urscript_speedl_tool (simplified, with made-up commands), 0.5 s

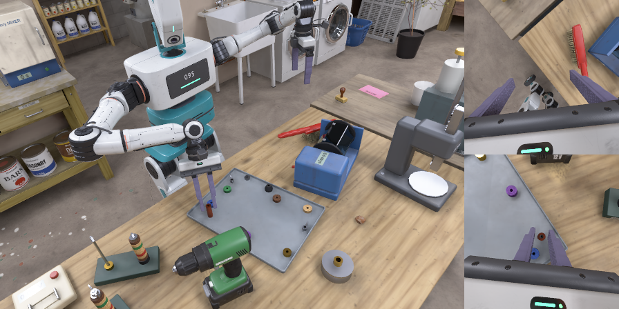R -145 771 676, 9 91 -41, -98 0 -21, 30. L 239 602 1230, 0 100 0, 21 0 -98, 128. Base. Camera 832, -6 64 77, 100 9 0

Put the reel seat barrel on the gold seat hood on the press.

right: speedl(in_tool([-0.019, 0.001, 0.039, 0.00, 0.00, 0.00]), a=5)
right: rq_move(196)
left: speedl(in_tool([0.000, 0.000, 0.000, 0.00, 0.00, 0.00]), a=5)
left: rq_move(0)
set_base([0.000, 0.000, 0.000])
